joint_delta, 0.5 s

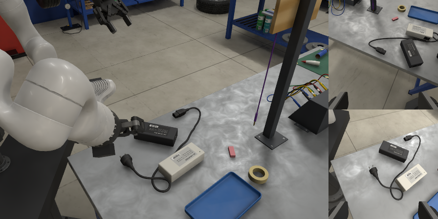R joints -16 10 -2 101 -41 80 123, 433 -216 298, 7 65 -75, 98 8 16, 85. L joints -44 -15 -3 119 -42 69 83, 380 344 322, 55 -35 -76, -50 -87 4, 85. Camera 549 -684 730, -1 79 -61, 100 1 0

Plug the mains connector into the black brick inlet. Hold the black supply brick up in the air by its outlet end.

R525511484486516481498500 L501520448474534479403495
